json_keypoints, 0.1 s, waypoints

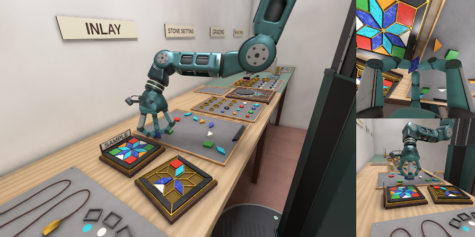R 451 51 58, -3 -2 -100, -53 -85 3, 19, tips 0 -21 137, 14 8 136, -14 8 135. Base. Camera 226 534 352, 27 -87 -41, -96 -27 -5
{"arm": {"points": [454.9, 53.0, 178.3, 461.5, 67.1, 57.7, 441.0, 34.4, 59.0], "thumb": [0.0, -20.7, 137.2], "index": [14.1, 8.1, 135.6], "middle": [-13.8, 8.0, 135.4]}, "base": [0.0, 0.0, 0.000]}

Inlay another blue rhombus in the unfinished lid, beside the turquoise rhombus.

{"arm": {"points": [426.7, 83.7, 172.1, 425.8, 92.2, 51.8, 418.2, 69.8, 52.6], "thumb": [0.0, -11.7, 131.2], "index": [12.1, 2.1, 133.3], "middle": [-12.3, 3.0, 133.4]}, "base": [-0.2, 0.0, 0.000]}
